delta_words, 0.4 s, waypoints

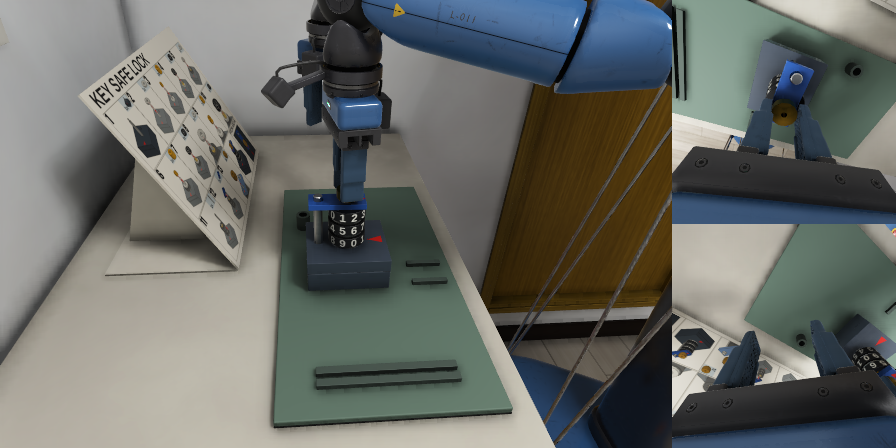R -7 264 697, 0 100 0, 76 0 -65, 60. L 19 277 509, 0 100 0, -22 0 97, 28. Base. Camera 426, 1 55 83, 100 -1 0

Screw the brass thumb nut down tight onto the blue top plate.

R right 0 L left 1 up 1 tipaway 0 open 15 B500500500
